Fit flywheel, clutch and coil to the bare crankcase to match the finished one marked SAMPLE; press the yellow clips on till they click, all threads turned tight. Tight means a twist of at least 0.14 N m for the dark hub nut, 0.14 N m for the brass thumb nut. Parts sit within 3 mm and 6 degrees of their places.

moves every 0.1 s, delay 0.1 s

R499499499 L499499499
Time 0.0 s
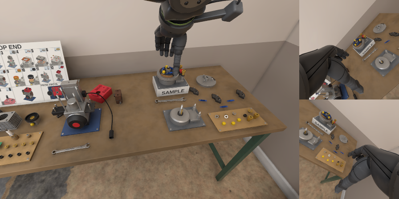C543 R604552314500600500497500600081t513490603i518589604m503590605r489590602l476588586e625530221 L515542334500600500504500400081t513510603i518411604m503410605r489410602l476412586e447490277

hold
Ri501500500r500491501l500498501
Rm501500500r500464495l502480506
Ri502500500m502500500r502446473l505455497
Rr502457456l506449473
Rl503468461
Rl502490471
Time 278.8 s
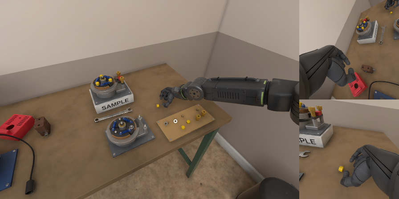C543 R514613369448584488478500598016t514519590i514559592m506537562r492534555l482533550e592550302 L390559317500600500473500404004t515473591i515449591m506464563r492466555l482467550e371550230

R490491497507499470500t500503499i500497499m499500500
R488496497508499464500t500500501i500501500m500500501l500500501e460474514
R488498498509500461500t500500501e455480514
R487500498510500461500e448484514 L501499499
R488502497510500461500e444490513
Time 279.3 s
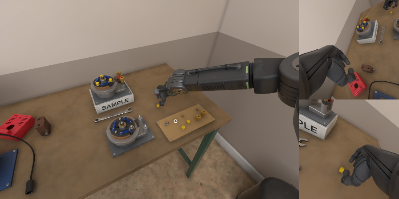C543 R511612368496600498477501597013t514521591i514558591m506537562r492533555l482533550e576536307 L390559317500600500473500404004t515473591i515449591m506464563r492466555l482467550e371550230

R488504497510499461500e444504513
R488505496509499462500e448511510
R491504497506500473500e461512507
R495501497504500485500e476508504
R499500498
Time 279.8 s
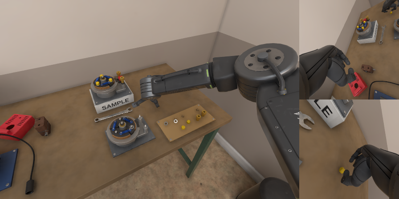C543 R508613368538592509477500597014t514521591i514558591m506537563r492533555l482533550e560538311 L390559317500600500473500404004t515473591i515449591m506464563r492466555l482467550e372550230

hold
hold
hold
R503504500
R506508500500501500500e504513502
R508513501e507517502
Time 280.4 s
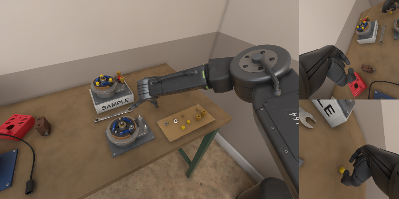C543 R508614368541591510477500597014t514521591i514558591m506537563r492533555l482533550e558539311 L390559317501600500473500404004t515473591i515449591m506464563r492466555l482467550e372550230

R509516501e507519502
R508515501
R507512500
hold
hold
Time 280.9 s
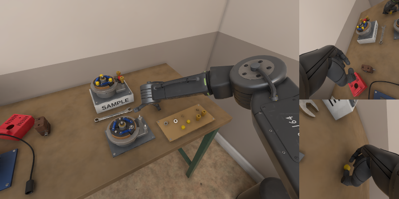C543 R511619369541591510477500597014t514521591i514558591m506537563r492533555l482533550e560544312 L390559317500600500473500404004t515473591i515449591m506464563r492466555l482467550e371550230

hold
R501500499
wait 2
Rt500505500i500496501
R501499500
Ri500495500
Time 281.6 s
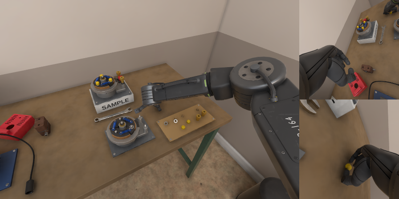C543 R511620369541591510477500597011t514523591i514556592m506537563r492533555l482533550e560545312 L390559317500600500473500404004t515473591i515449591m506464563r492466555l482467550e372550230

Ri501495500
Ri501495500
Rt500501499i500495500
Rt500498499i500499499
Rt501501498i501498498m500500499l500500499
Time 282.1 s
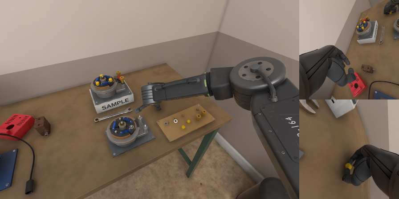C543 R511620369541591510477500597005t514525591i515550592m506537563r492533555l482533550e560545312 L390559317500600500473500404004t515473591i515449591m506464563r492466555l482467550e372550230

Rt501505497i501496497m500500497r500500498l501500498
Rt501506497i501495497
Rm500500497r500500497l501500498
Rt501505499i501494498m500500497l500500498
Rr500500498
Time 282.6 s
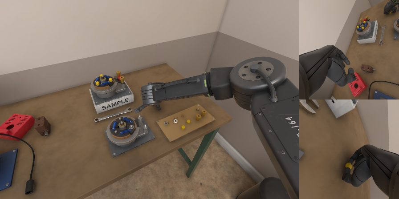C543 R511620369541591510477500597004t515527589i516550591m506537558r492533552l482533547e560545312 L390559317500600500473500404004t515473591i515449591m506464563r492466555l482467550e372550230

Rm500500497r500500498l500500498
Rt500507498i501493497r500500498
hold
Rm500500498r500500498l500501498
hold
R500498499
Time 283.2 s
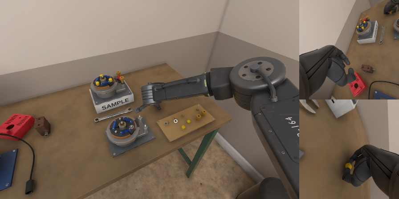C543 R511620369541591510477500597004t514527590i516549592m506537555r492533550l482533545e560545312 L390559317500600500473500404004t515473591i515449591m506464563r492466555l482467550e372550230

R499496499m500501498r500501499l500501499
R497492498
R496488498
R495486497
R496489498r500501499l500500499
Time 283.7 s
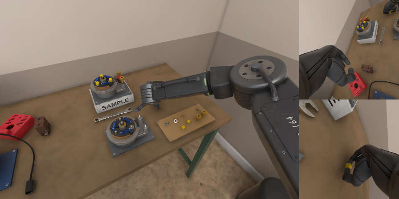C543 R510617369541591510477500597004t514527590i516549592m506538553r492534548l482535543e560543312 L390559317500600500473500404004t515473591i515449591m506464563r492466555l482467550e372550230

R498494498
hold
hold
R502499500497500513500r499501499
R504499500494500525500e535505496
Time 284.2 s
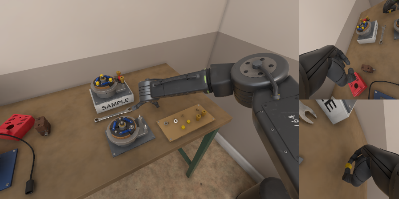C543 R509615368541591510477500597004t514527590i516549592m506538553r492535547l482535543e561543311 L390559317501600500473500404004t515473591i515449591m506464563r492466555l482467550e372550230

R506500500492501535500e550511492
R507501500491500538500e550514490
R506501500491500539500
R505501500491500540500
R505502499491500540500
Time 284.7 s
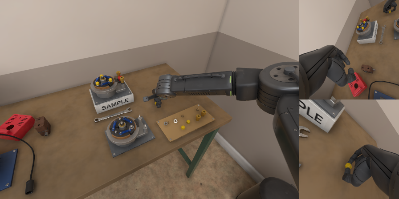C543 R509616368499600499477501597004t514527590i516549592m506538553r491536547l482535542e576547309 L390559317500600500473500404004t515473591i515449591m506464563r492466555l482467550e371550230

R506503500492500540500
R506503500492501540500
R506503501492501538500
R505502501495501527500
R504501501498501515500
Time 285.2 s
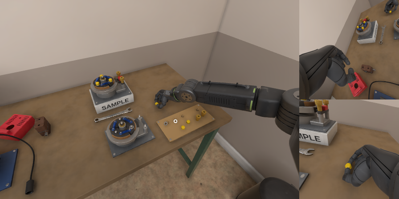C543 R508617368443581485477501597004t514527590i516549592m506538553r491536547l481535542e592562301 L390559317501600500473500404004t515473591i515449591m506464563r492466555l482467550e371550230

hold
hold
hold
hold
hold
R501500499
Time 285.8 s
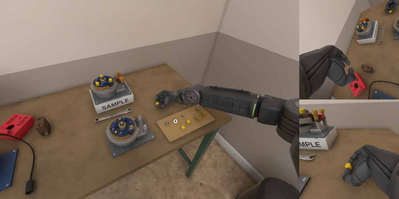C543 R509617368436575485478500597004t514527590i516549592m506538553r491536547l481535542e593564300 L390559317500600500473500404004t515473591i515449591m506464563r492466555l482467550e371550230

R501501499
R501503499t502506498i501493496
R501505499
R501505499
R501504499
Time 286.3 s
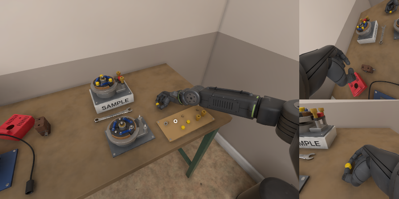C543 R509619368436575485478500597004t515527590i515549592m506538553r491536547l481535542e593565300 L390559317500600500473500404004t515473591i515449591m506464563r492466555l482467550e371550230

R500503499
R500503498
R500503498
hold
hold
R501499499
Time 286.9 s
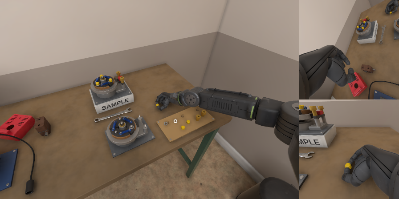C543 R509620368436576485478500597004t515526590i515549592m506538553r491536547l482535542e593566300 L390559317500600500473500404004t515473591i515449591m506464563r492466555l482467550e371550230

hold
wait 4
Rt500503499i501496498
Rt499500500i500499500
Rt500499500i500501500
Rt500499500i499502500
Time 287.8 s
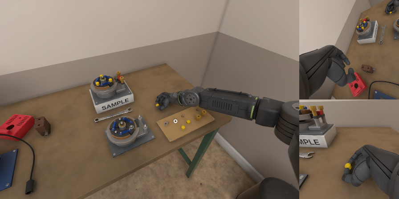C543 R509620368436575485478500597005t515525591i515549592m506538553r491536547l482535542e593566300 L390559317500600500473500404004t515473591i515449591m506464563r492466555l482467550e371550230

Rt501498500i500502500
Rt500497500i500503500
Rt499492501i499509500m500499504r500500502l500499503
Rt499495500m500500505r500499503
Rm500500505r500498506l501498507
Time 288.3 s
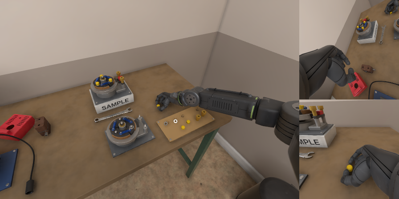C543 R509620368436575485478500597015t515520591i514556592m506537555r491535548l481534544e593566300 L390559317500600500473500404004t515473591i515449591m506464563r492466555l482467550e371550230

Rm500500505l501499505
R500500499m500500504l501499505
Rm500499504r500500502l500500505
Rl500500505
Rr500500502l500501504
